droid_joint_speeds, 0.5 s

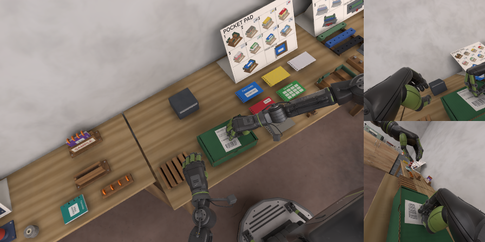R joints 87 29 -116 92 40 4 52, 510 47 82, 12 47 -87, 41 78 48, 0, tips 12 40 119, 23 49 125, 4 49 124, -12 51 122, -28 53 110. L joints -7 74 -10 134 -5 -25 89, 460 231 195, 60 -41 -69, -74 5 -67, 16, tips 15 -31 124, 21 -62 125, 4 -63 126, -12 -63 122, -27 -65 109. Torso joints 420. Base. Camera 188 324 1070, 46 -12 -88, -49 -86 -15

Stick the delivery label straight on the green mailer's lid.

[-0.03, 0.10, 0.10, 0.19, -0.02, -0.15, -0.04, 0.96, 0.006, -0.009, 0.003, -0.003, -0.004, -0.002, 0.000, 0.000, 0.000, 0.000, 0.000, 0.000, 0.000, 0.000, 0.000, 0.00, 0.00, 0.00, 0.01, 0.00, -0.01, 0.00, 0.83, 0.000, 0.000, 0.000, 0.000, 0.000, 0.000, 0.000, 0.000, 0.000, 0.000, 0.000, 0.000, 0.000, 0.000, 0.000, 0.000, 0.000, 0.000, 0.000]
